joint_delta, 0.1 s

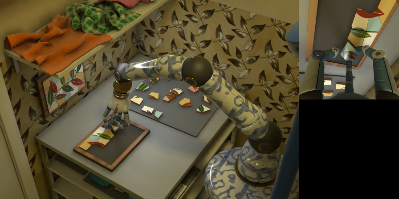R joints -23 41 -24 83 27 53 -1, 617 97 53, 13 12 -98, 98 -16 11, 40, tips 0 -27 147, 24 14 146, -25 14 147. Torso joints 441. Base. Camera -162 1028 1206, 42 -63 -65, -84 -55 -1

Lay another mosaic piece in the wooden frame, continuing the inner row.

R510508508498505503486485t500505498i495497498m505497499 B500500500
